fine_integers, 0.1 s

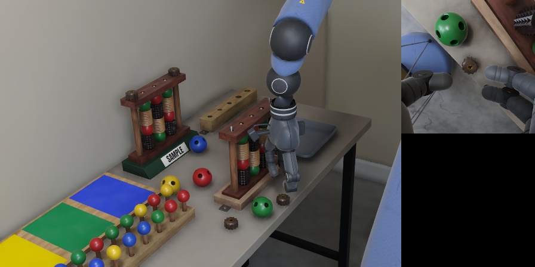R 479 -42 67, 0 0 -100, 80 -60 -1, 40, tips 0 -32 159, 15 31 160, -15 30 160. Base. Camera -247 945 840, 63 -62 -46, -73 -68 -7
47881,-4227,6657,-28038,-14050,10,4014,0,-3213,15869,1517,3072,16007,-1517,3030,15976,0,0,0

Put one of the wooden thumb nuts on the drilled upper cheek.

47914,-4251,5324,-28034,-14053,-45,4023,0,-3194,15866,1517,3078,15932,-1517,3100,16001,8,5,0
